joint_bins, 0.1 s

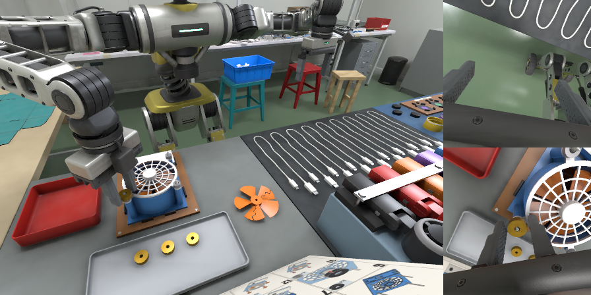R joints 101 59 -107 102 -86 82 3, 443 -295 893, 0 0 -100, -62 78 0, 31. L joints 125 100 -107 132 -82 107 -146, 266 381 971, 0 0 -100, 0 -100 0, 110. Torso joints 363. Base. Camera 789 -259 1223, -70 38 -60, 47 88 0

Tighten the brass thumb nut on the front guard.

126 128 131 128 127 129 82 73 128 128 128 128 128 128 128 255 127 128 128 128
